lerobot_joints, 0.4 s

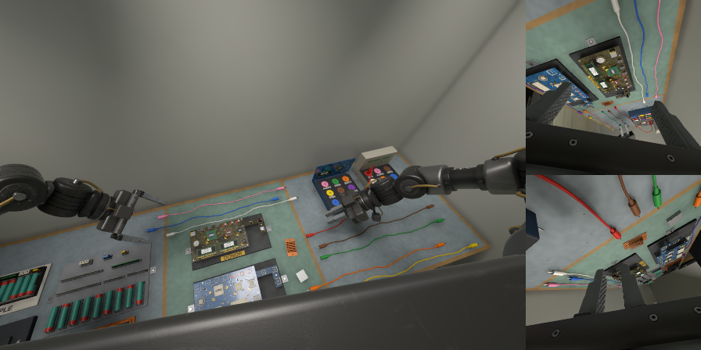R joints 73 62 -125 100 -16 25 -129, 390 -299 103, -2 73 -68, -96 17 21, 21. L joints 74 66 -94 114 -50 11 20, 420 290 204, 0 -57 -82, 90 -35 24, 110. Torso joints 878. Base. Head -9 53. Camera 124 -11 766, 60 -9 -80, -15 -99 0
{"right_j1.pos": 73.4, "right_j2.pos": 62.1, "right_j3.pos": -125.1, "right_j4.pos": 99.8, "right_j5.pos": -16.0, "right_j6.pos": 25.0, "right_j7.pos": -129.0, "right_grip.pos": 19, "left_j1.pos": 73.7, "left_j2.pos": 66.3, "left_j3.pos": -94.3, "left_j4.pos": 113.9, "left_j5.pos": -49.9, "left_j6.pos": 11.1, "left_j7.pos": 20.2, "left_grip.pos": 100, "t1.pos": 877.9, "forward.pos": 0.0, "left.pos": 0.0, "turn_left.pos": 0.0, "pan.pos": -8.5, "tilt.pos": 52.8}

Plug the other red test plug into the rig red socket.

{"right_j1.pos": 63.9, "right_j2.pos": 54.9, "right_j3.pos": -123.3, "right_j4.pos": 91.9, "right_j5.pos": -12.7, "right_j6.pos": 29.0, "right_j7.pos": -151.2, "right_grip.pos": 19, "left_j1.pos": 73.5, "left_j2.pos": 66.2, "left_j3.pos": -94.4, "left_j4.pos": 113.8, "left_j5.pos": -49.8, "left_j6.pos": 11.0, "left_j7.pos": 20.1, "left_grip.pos": 100, "t1.pos": 879.1, "forward.pos": 0.1, "left.pos": 0.0, "turn_left.pos": 0.0, "pan.pos": -8.5, "tilt.pos": 52.8}
